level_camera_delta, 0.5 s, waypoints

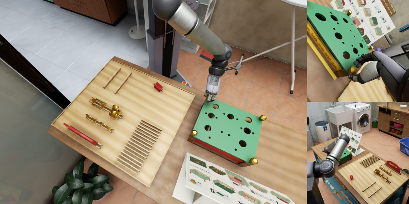R 250 629 375, 0 100 1, -30 1 -96, 28, tips 13 18 105, 20 59 105, 5 60 106, -9 34 52. Base. Camera 748, -2 88 48, 100 3 0

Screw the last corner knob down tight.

R502501504501362499499t500500500i500500500m500500500r500500503 B500500500
